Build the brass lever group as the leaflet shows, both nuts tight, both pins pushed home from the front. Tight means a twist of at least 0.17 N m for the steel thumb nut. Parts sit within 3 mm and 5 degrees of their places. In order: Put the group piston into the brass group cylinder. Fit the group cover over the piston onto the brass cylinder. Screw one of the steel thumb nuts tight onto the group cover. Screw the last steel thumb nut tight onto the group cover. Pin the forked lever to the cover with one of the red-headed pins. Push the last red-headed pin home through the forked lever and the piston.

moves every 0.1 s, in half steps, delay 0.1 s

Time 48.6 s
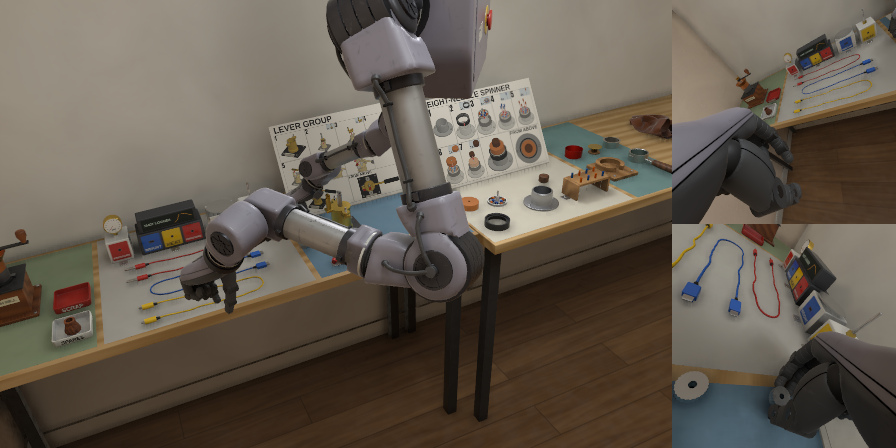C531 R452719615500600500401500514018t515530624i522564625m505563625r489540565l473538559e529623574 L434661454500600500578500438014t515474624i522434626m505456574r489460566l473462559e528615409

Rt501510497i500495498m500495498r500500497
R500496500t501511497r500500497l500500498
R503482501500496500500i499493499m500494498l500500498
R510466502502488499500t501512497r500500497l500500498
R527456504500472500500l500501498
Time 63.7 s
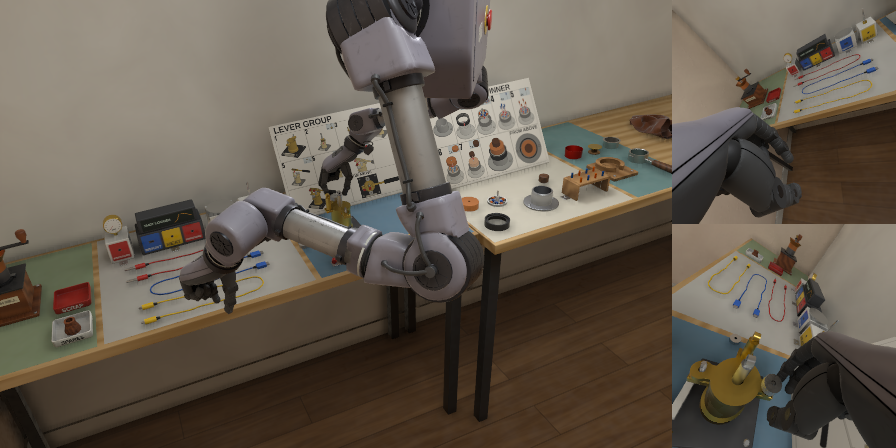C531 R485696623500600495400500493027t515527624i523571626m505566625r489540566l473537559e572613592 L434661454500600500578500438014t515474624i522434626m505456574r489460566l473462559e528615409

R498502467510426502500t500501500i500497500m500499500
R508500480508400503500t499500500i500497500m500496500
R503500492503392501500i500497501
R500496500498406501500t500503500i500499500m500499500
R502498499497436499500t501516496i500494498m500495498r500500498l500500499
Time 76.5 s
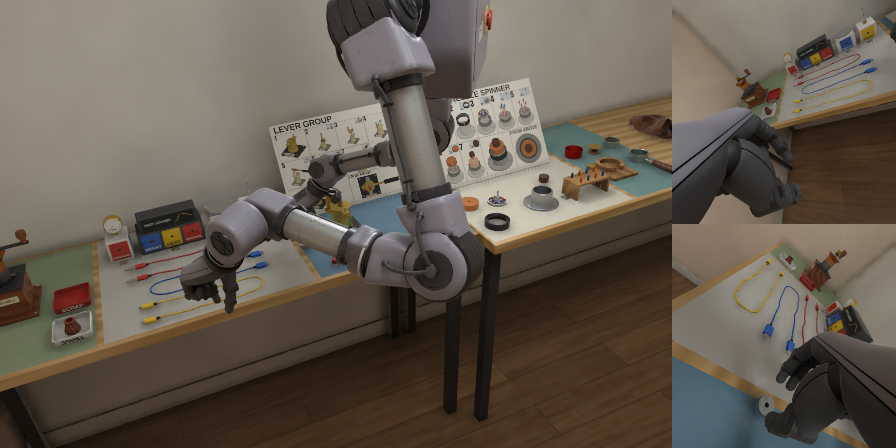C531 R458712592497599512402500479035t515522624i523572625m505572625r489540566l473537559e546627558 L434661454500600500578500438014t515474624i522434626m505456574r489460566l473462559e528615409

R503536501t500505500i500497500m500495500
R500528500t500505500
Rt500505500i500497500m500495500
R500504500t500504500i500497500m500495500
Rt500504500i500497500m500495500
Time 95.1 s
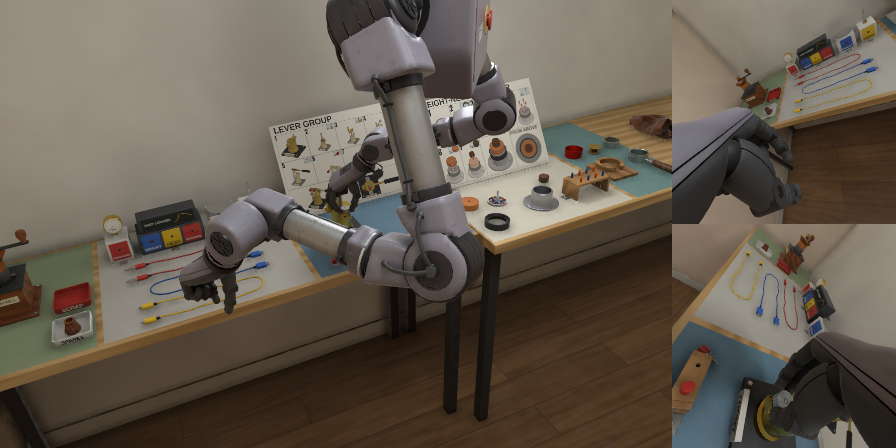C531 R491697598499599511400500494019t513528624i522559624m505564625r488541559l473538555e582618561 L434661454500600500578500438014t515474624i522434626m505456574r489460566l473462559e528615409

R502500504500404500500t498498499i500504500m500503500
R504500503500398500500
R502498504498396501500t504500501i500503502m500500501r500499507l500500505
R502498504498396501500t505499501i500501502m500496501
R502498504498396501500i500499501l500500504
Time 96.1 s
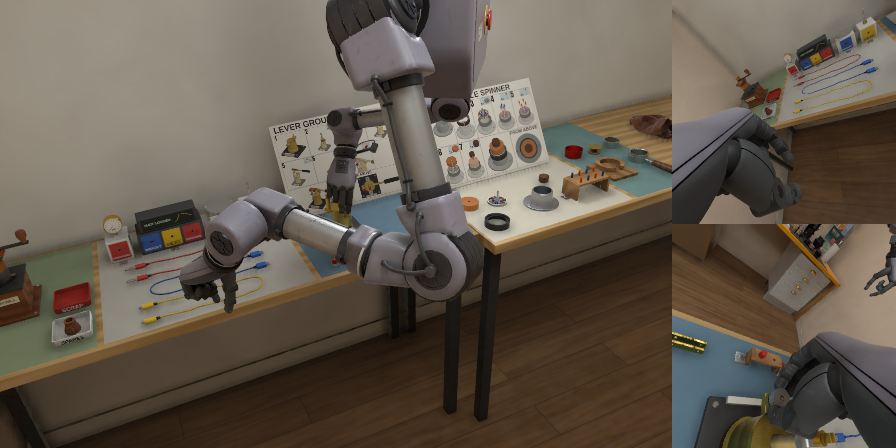C531 R492696599488599502486501401017t515530624i522561624m505561624r489540564l473538558e562619587 L434661454500600500578500438014t515474624i522434626m505456574r489460566l473462559e528615409

R497500495500596500500t505530488i499487496r500500497l500500498
R493500495500602500500t509529488i499488496r500500497l500500498
R490498498501604502500t510528489i499491497r500500497l500500498
R488498502502604504500t508525491i500495498m500488495r500501497l500500498
R488498504502602504500t508522492i500497499m500489496l500501498
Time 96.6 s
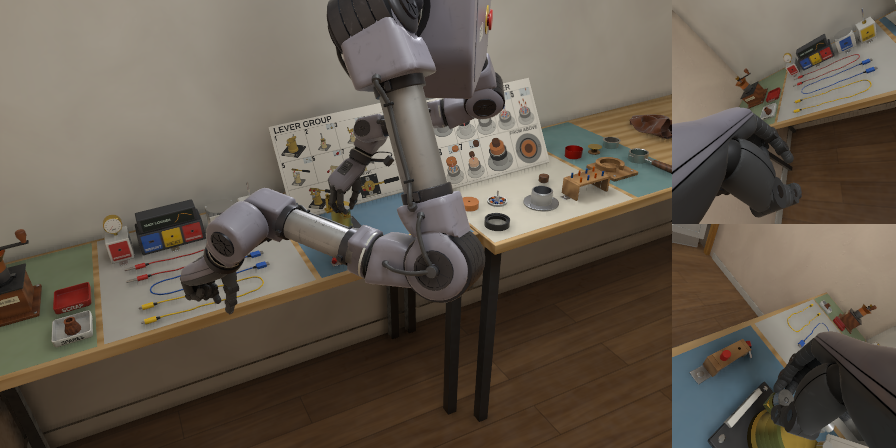C531 R492697598495599509415501447012t515533623i521556623m505564624r489540560l473538555e579615580 L434661454500600500578500438014t515474624i522434626m505456574r489460566l473462559e528615409

R488498511504594503500t502516495m500490497r500501498l500501498
R490496512505578502500t498509497i500501501m500486495r500501498l500501498
R490496512505548502500t497508497i500502501m500487495
Rt498510497m500487495r500501499l500501499
Ri500499500m500491497r500501499l500501499
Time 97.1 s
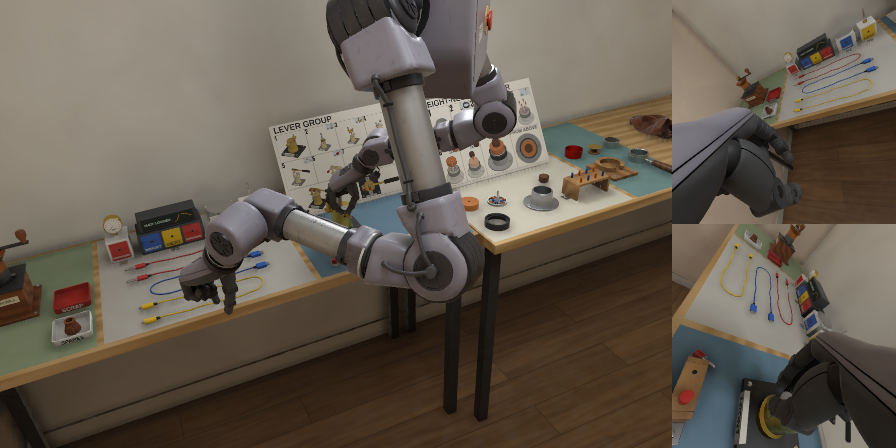C531 R490697597501599511401500510008t519536623i521555623m505563625r488542557l473539552e581618558 L434661453500600500579500438014t515474624i522434626m505456574r489460566l473462559e528615409

Rt497509498m500492498
R500498513i500499500m500493498
Rt497504499i500502501m500495498r500499502l500500502
R500498513502496499500t496497500i501508501m500500499r500499505l501498505
R502500512502468499500t496492501i501511502m500504500r500497507l500498505
R504502512502436499500t495491501i501510501m500504500r500498507l500499505
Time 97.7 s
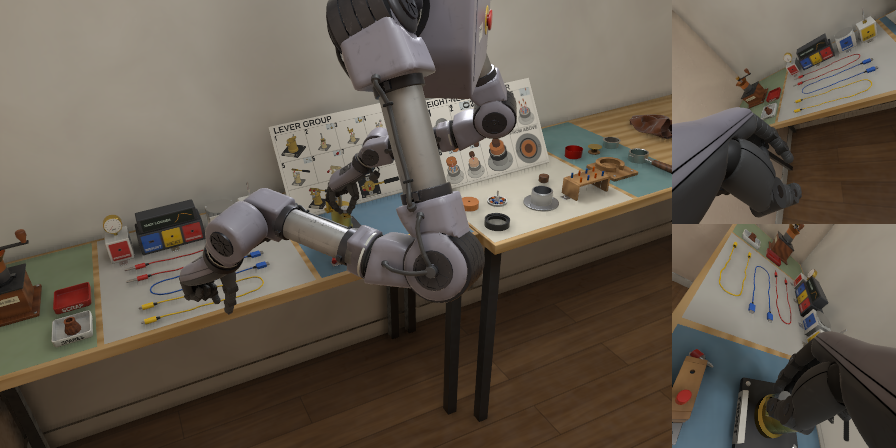C531 R490696597501599511400500507013t520534624i522560624m505564625r488542559l473539554e581618557 L434661454500600500578500438014t515474624i522434626m505456574r489460566l473462559e528615409

R506502511502414499500t494492501m500504500r500499505l500499504
R504500503500402500500m500501500r500500503
R503498501498396501500t499499500
R504498503498398501500t501505500i500499500m500498500r500500501l500500501
R504498503498398501500t501507500i500496500m500495500
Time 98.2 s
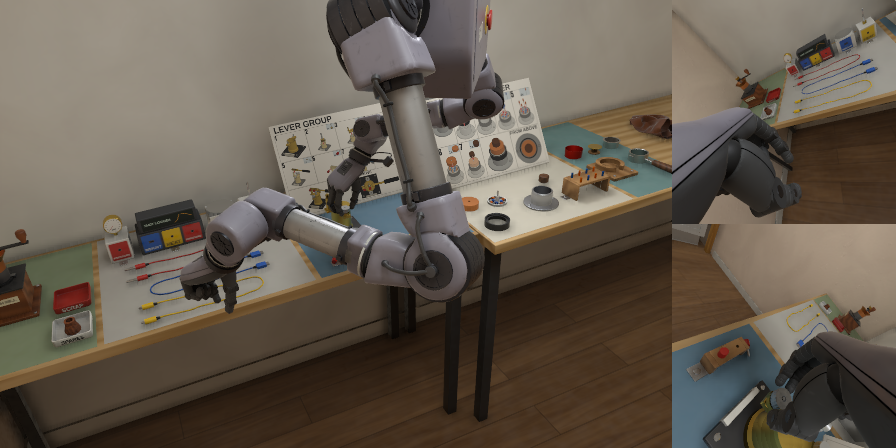C531 R491697599492599510427501432028t514525625i522567625m505567625r489540566l473537559e579615580 L434661454500600500578500438014t515474624i522434626m505456574r489460566l473462559e528615409

R504500503497398499500m500495500
R500498504497406499500t500501500i500496500m500496500
R497498504497424499500t500506498i500499500m500498499
R497500499499482498500t499515495i500495498m500494497r500500497l500500498
R498502496499542498500t500523492i499492497m500490495
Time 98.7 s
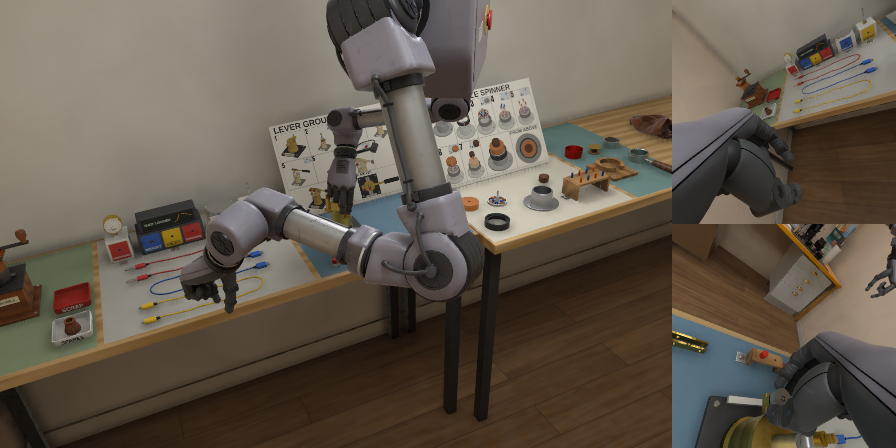C531 R492696600487599501494500400019t517529625i522563625m505563626r489540566l473537560e562619587 L434661454499600500578500438014t515474624i522434626m505456574r489460566l473462559e528615409

R499502494500580500500r500500497l500500497
R496500493498596501500t502523492i499492498m500490496r500500497
R495498494499602503500t505524492r500500497l500500498
R492498497501602502500t508523492i500495499r500500497l500500498
R488498502502604504500t507521493i500498499m500489495r500500497l500500498
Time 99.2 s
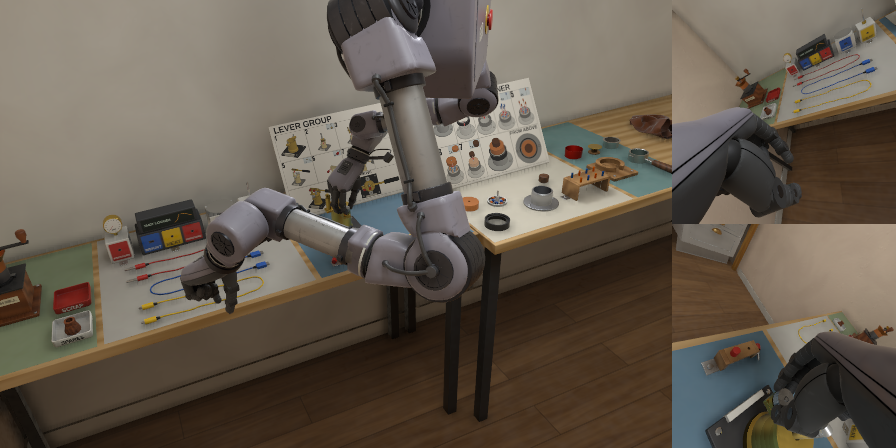C531 R492697598493599509426501433015t512531624i521558624m505564625r489540561l473537556e576615584 L434661454500600500578500438014t515474624i522434626m505456574r489460566l473462559e528615409

R487498505502602504500t508519494i500500499m500490496l500500498
R490498503504592503500t508517495r500501497l500501498
R489498506504578503500t505515495m500490496l500501498
R492498506503550501500t504517494i500497499m500489495l500501498
R494498501t504520493i499494499m500490496r500502499
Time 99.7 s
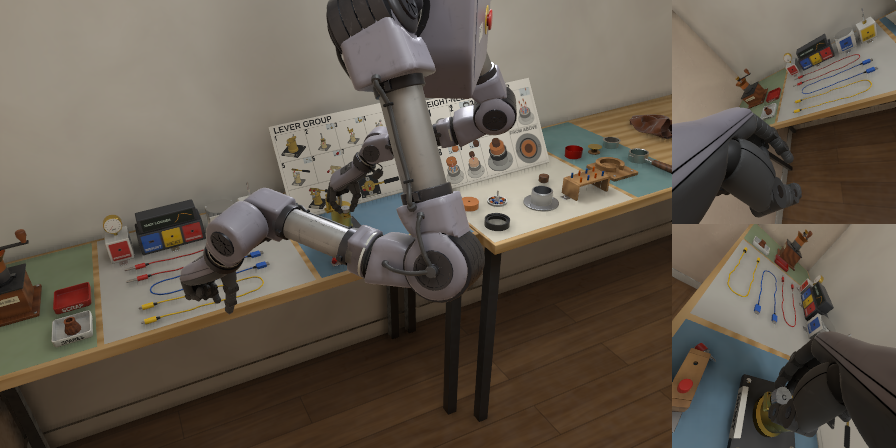C531 R491697599501599511400500507017t515530624i522561624m505563625r488541557l473538553e582618561 L434661454500600500578500438014t515474624i522434626m505456574r489460566l473462559e528615409

R495498503503504501500t504522492m500489496l500501499
Rt504524491m500489495
Rt503523492l500501499
Rt502516495i500497499m500492497
Rt500505499i500499500m500497499
Rt500499500i500501500m500501500l500499501
hold
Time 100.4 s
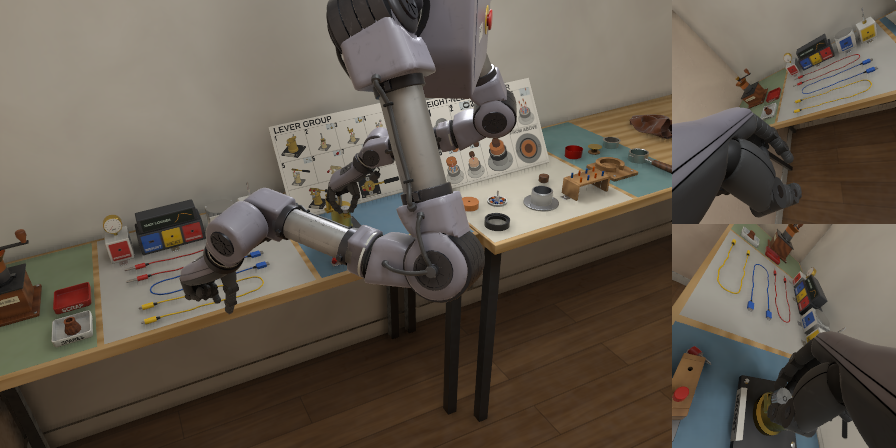C531 R491697598501599512401500510017t516530624i522560624m505563625r488543556l472540551e581619558 L434661454500600500578500438014t515474624i522434626m505456574r489460566l473462559e528615409

Rt500500499i500501500m500501500
Ri500501500m500501500
R499500503t500499499i500503500m500503500
Rt500499500i500504500m500503500
R501496502t499499500
R500482500i500501500
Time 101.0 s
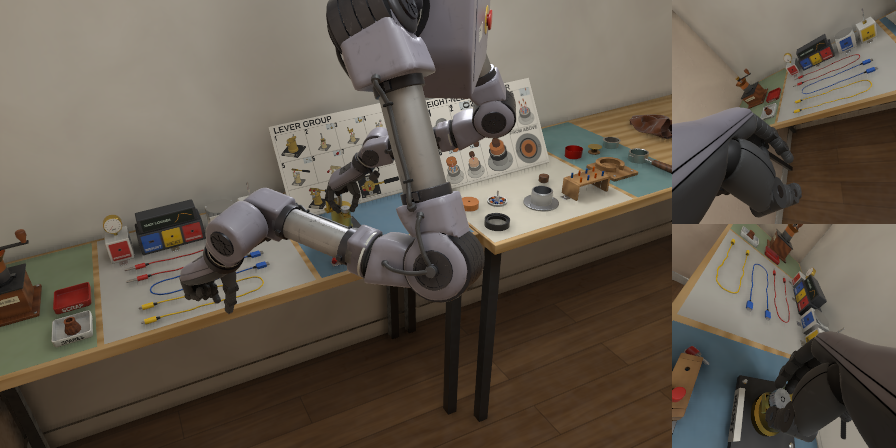C531 R490696599501599512401500510025t517526624i522565624m505567625r488543556l473539552e581619558 L434661454500600500578500438014t515474624i522434626m505456574r489460566l473462559e528615409

R500464500
R500446500i500499500
R500434500i500501500m500501500r500498504l500499503
R500444500i500502501r500497506l500499505
R500460500i500503501r500498508
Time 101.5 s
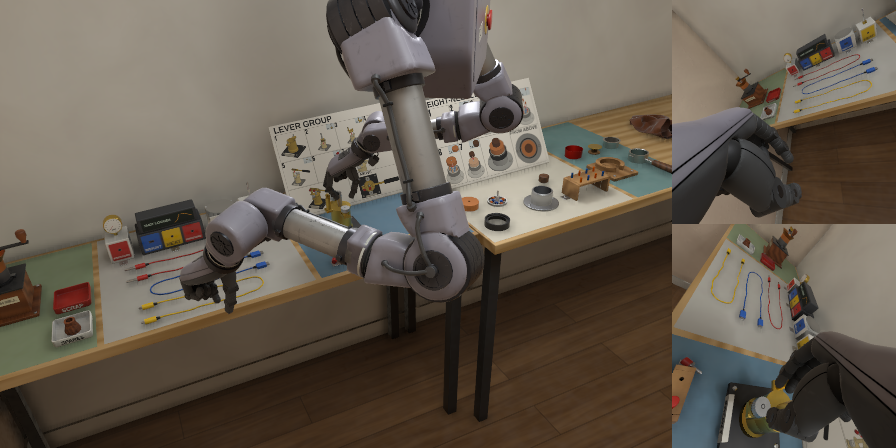C531 R490684599501599512401500510026t516526624i522565624m505568625r488541558l473538554e585616559 L434661454500600500578500438014t515474624i522434626m505456574r489460566l473462559e528615409

R500480500t500499500l500500504
Rr500500504l500500503
R500500500i500501500
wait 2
B500500494
B499500485
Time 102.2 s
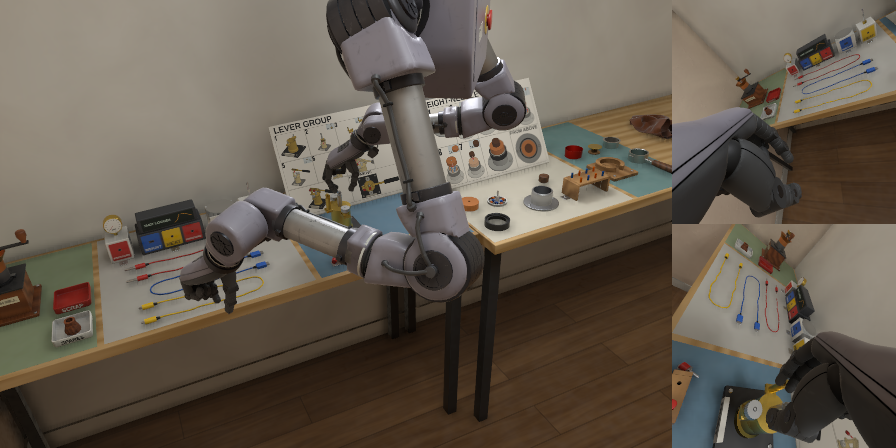C531 R491680599501599512401500510028t515525624i522568625m505568625r489540566l473538559e587615561 L434661454500600500578500438014t515474624i522434626m505456574r489460566l473462559e528615409

B498500473
B497500463
B496499452
B495499443
B494499435
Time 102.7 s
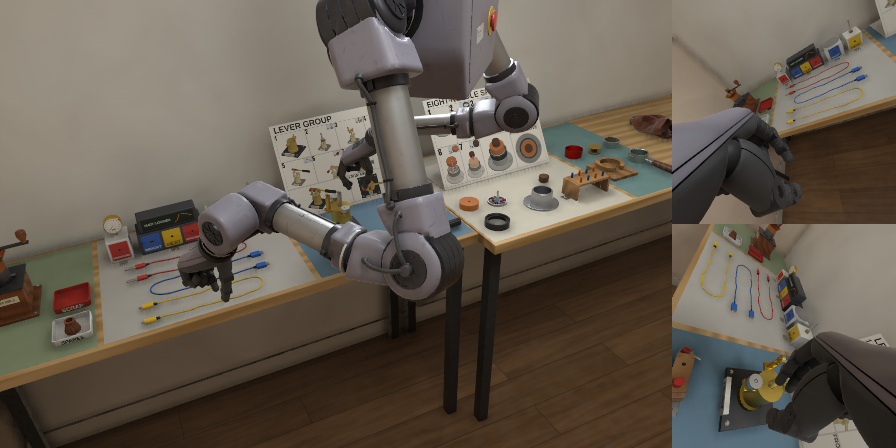C531 R503680603502599512402500521028t516525624i522568625m505568625r489540566l473538559e594615554 L430661465500600500571500430014t515474624i522434626m505456574r489460566l473462559e519615411

B494500429
B494500426
B494500421
B493499420
B493499419
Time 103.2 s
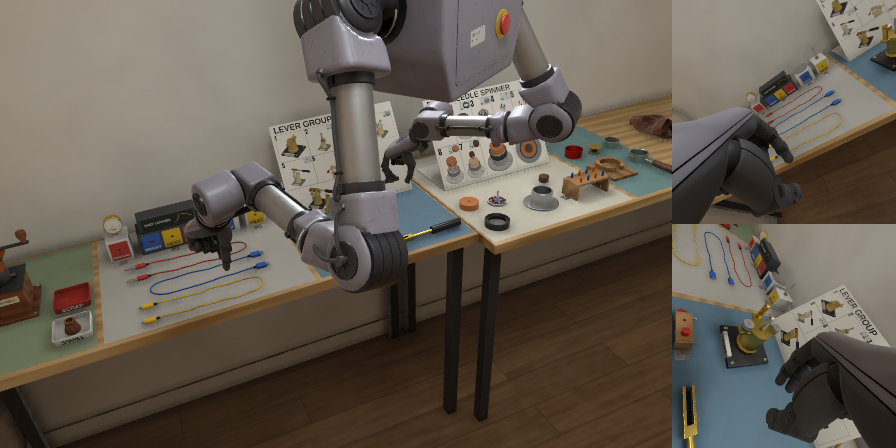C531 R534680607505599511411500546028t516525624i522568625m505568625r489540566l473538559e610615536 L428661493500600500550500414014t515474624i522434626m505456574r489460566l473462559e499615417

B494500422
B494500423
B494500428
B494499434
B495500443
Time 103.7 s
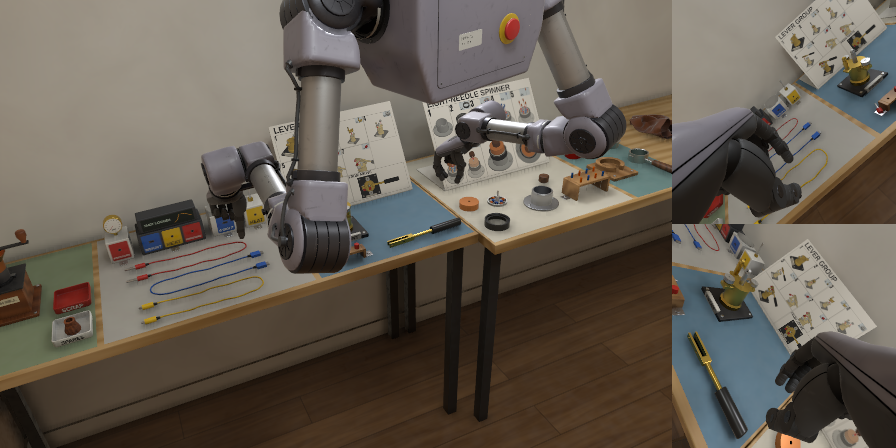C531 R568680602508599509428500569028t516525624i522568625m505568625r489540566l473538559e620615513 L434661523500600500524500403014t515474624i522434626m505456574r489460566l473462559e481615430

B496500451
B497500462
B498499472
B499500482
hold
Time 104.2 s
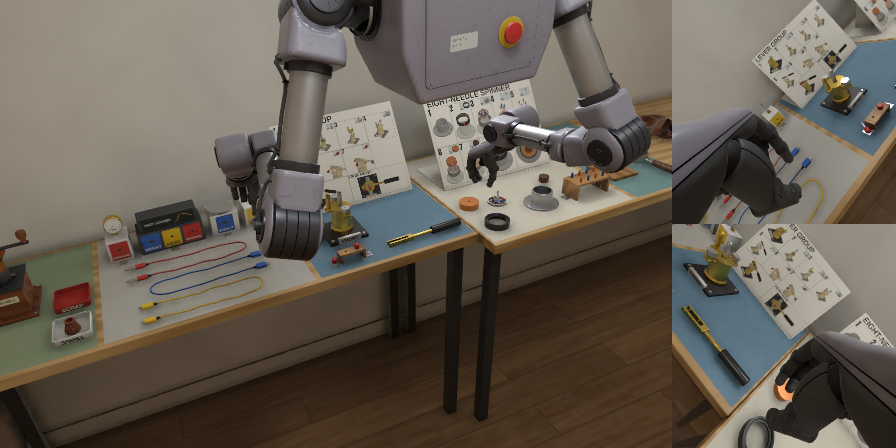C531 R587680594510599507441500580028t515525624i522568625m505568625r489540566l473538559e623615498 L442661539500600500507500400014t515474624i522434626m505456574r489460566l473462559e472615439

hold
hold
hold
R498502501t499499500i500501500m500501500 L501502502
R488508504497502506500t499496500i500505500m500505500 L510512506502494495500t500502500i500498500
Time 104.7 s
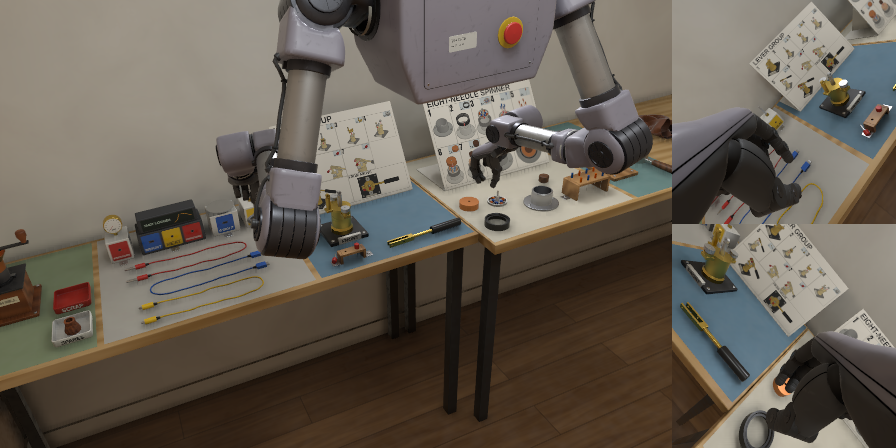C531 R588680594510599507442500581028t516525624i522568625m505568625r489540566l473538559e623615496 L442661540500600500506500400014t515474624i522434626m505456574r489460566l473462559e471615440

R479516507493506513500t500494500i501506500m500506500 L521528514502488487500
R465528511488508520500 L534546523503480480500
R451538514485510528500 L544560529502474474500
R440546518482514534500 L556574534504468469500
R430554521478516539500 L563584539504464464500
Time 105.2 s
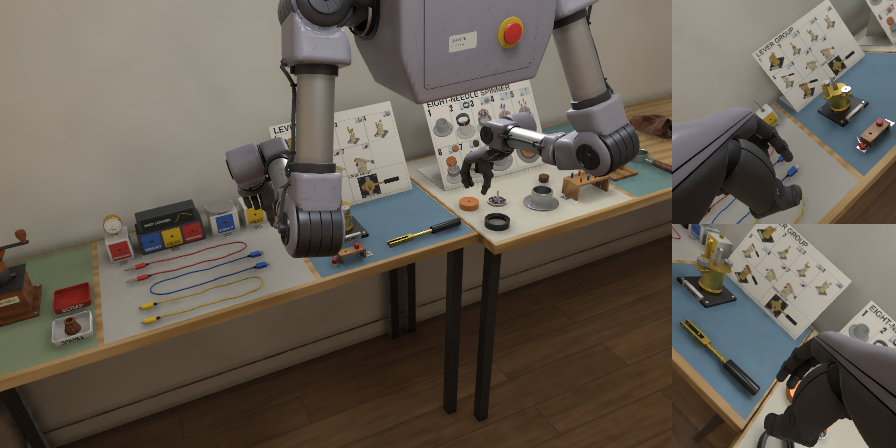C531 R580686596496600499446499584040t515519624i523574625m505574625r489540566l473538559e619619501 L449670544513599503519500402016t515475624i522432626m505456574r489460566l473462559e483620447

R428558522477516542500 L566590540505462463500
R430558521479516541500 L569592541507462462500
R441550517482514534500 L570590538505462463500
R451544514485512528500 L565588538505462463500
R473536510492508515500 L558578533506468468500
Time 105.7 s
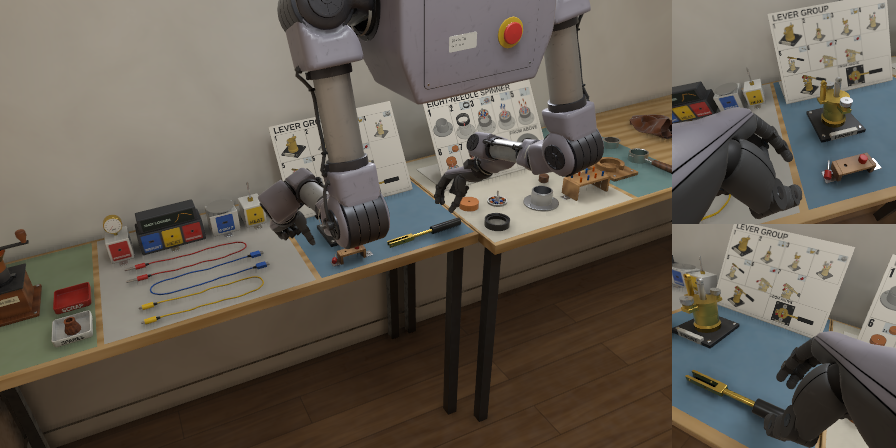C531 R561701600461590483459499591040t515519624i523575625m505574625r489540566l473538559e609624515 L468693556543589518551493414016t515475624i522432626m505456574r489460566l473462559e500624461

R489532501 L547566525504474473500
R499520498 L531550515501482484500
R500506500500500500500 L514538509501492493500
L504522503
hold
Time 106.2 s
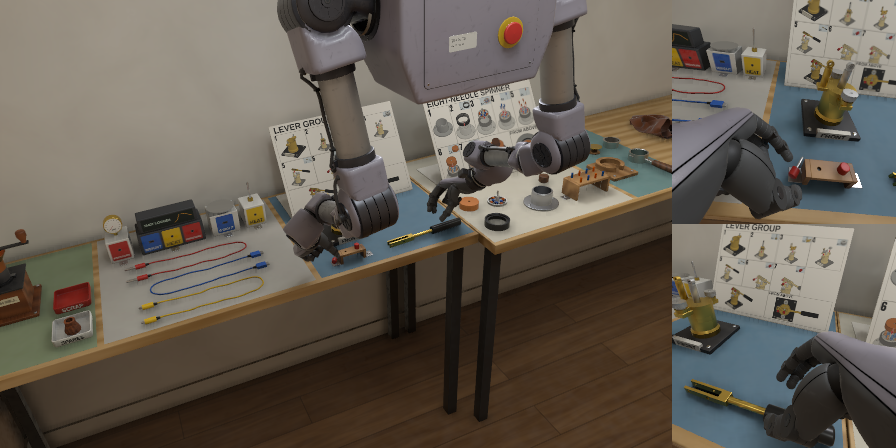C531 R557707601454587482463500593040t515519624i523575625m505574625r489540566l473538559e606625520 L480709562555578530565483426016t515475624i522432626m505456574r489460566l473462559e503625470

hold
hold
L501510511
L502522521
R501500502 L502528529
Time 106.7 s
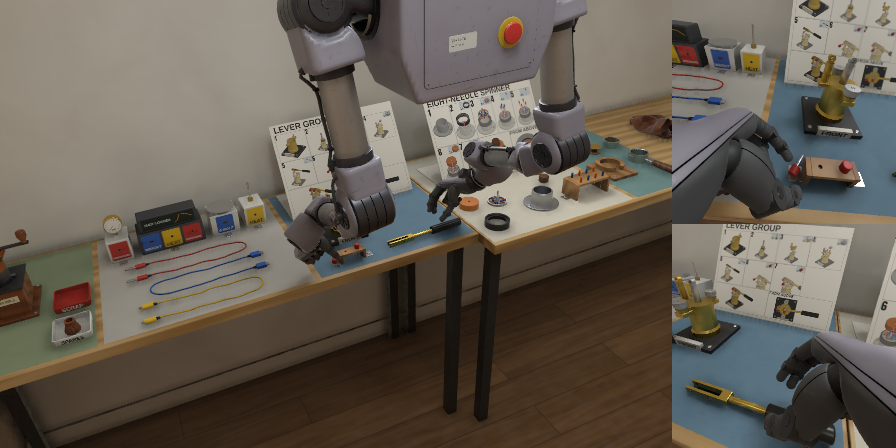C531 R557707601454587481463500593040t515519624i523575625m505574625r489540566l473538559e606625520 L480712564555578530565483426016t515475624i522432626m505456574r489460566l473462559e503625471

L502532526500498500500t500498500i500502500
L502532517t500495500i500505500
L501528506i500505500
Lt500496500i500506500
L499506498t500496500i500506500
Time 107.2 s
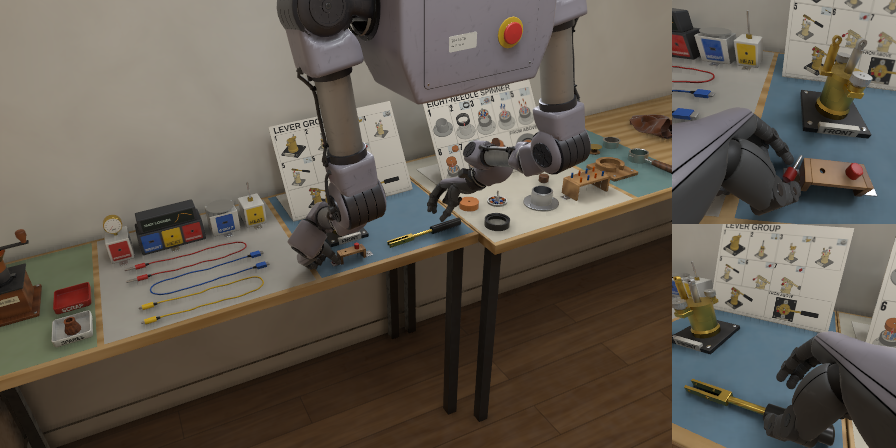C531 R557707601454587481463500593040t515519624i523575625m505574625r489540566l473538559e606625520 L480719568555578531565483426010t515471624i522436626m505456574r489460566l473462559e499626480

Li500506500
Lt500501500i500502499
Lt500495499i499506498m500500499r500500499l500500499
Lt501489497i499510496m500500497r500500497l500500497
Lt501485495i499513495
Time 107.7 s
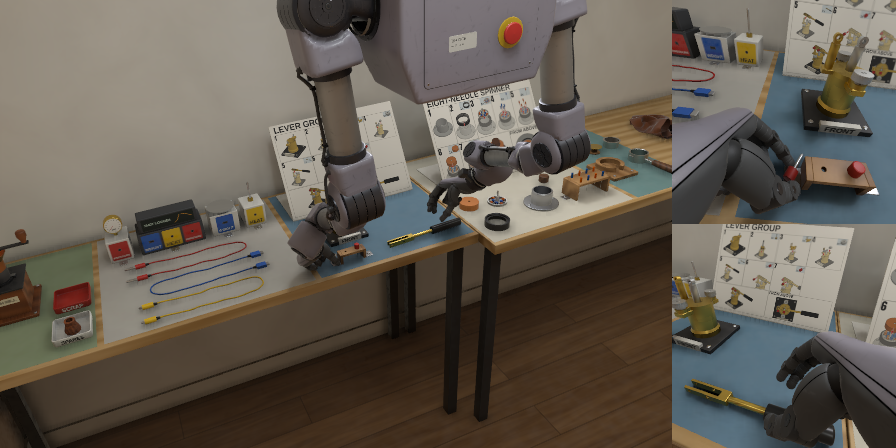C531 R557707601454587481463500593040t515519624i523575625m505574625r489540566l473538559e606625520 L480720568555578531565483426007t515470624i522441625m505456574r489460565l473462559e499626480

Lm500500497r500500497
Lt502486496i499514495m500500497r500500497l500500498
Lt503486496m500500497l500500498
Lm500500497r500500497l500500498
L492496497500492500500m500500497r500499497l500500498
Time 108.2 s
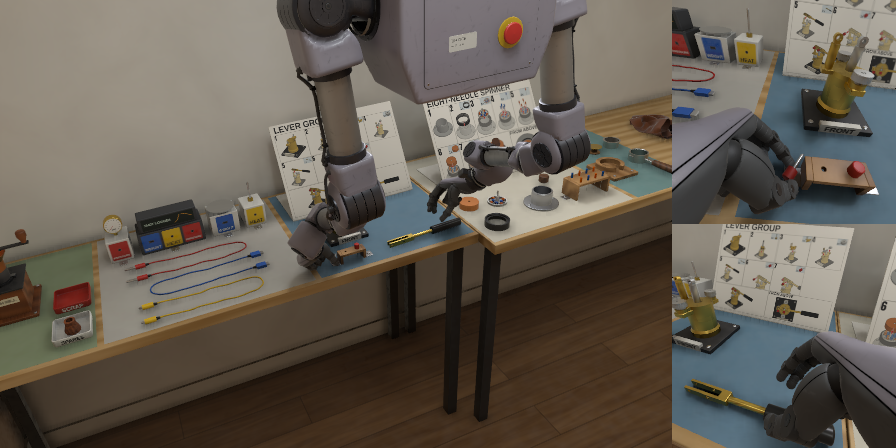C531 R557707601454587481463500593040t515519624i523575625m505574625r489540566l473538559e606625520 L480720568555578531565483426005t514469624i521442625m505456569r489460561l473462555e499626480

L481494494500484500500
L472496490500476500500m500500497r500499498l500499498
L468500490500472500500
L471502493500474500500t504486496m500500497r500499498l500499498
L479504495500480500500
